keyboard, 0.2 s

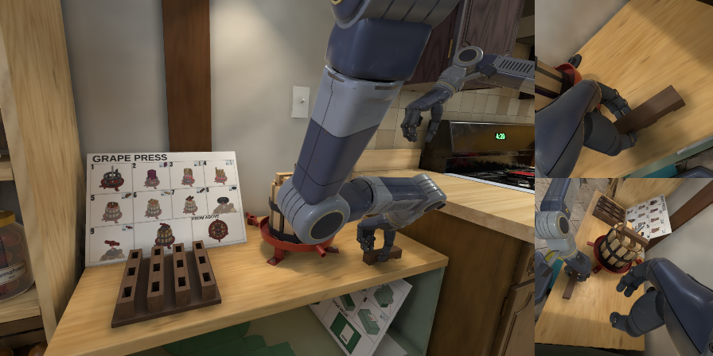R 442 41 742, 0 100 -1, -99 0 -13, 32, tips 15 23 124, 24 70 125, 6 70 125, -10 40 66, -21 39 60. L 312 357 640, 0 100 0, 38 0 -93, 25, tips 15 -27 125, 23 -67 125, 6 -67 126, -10 -40 66, -22 -40 59. Base. Camera 383, 1 23 97, 100 -4 0

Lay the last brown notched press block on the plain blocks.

R> x1 L> x17 thumb 0 0 -1 index 0 2 0 middle 0 1 0
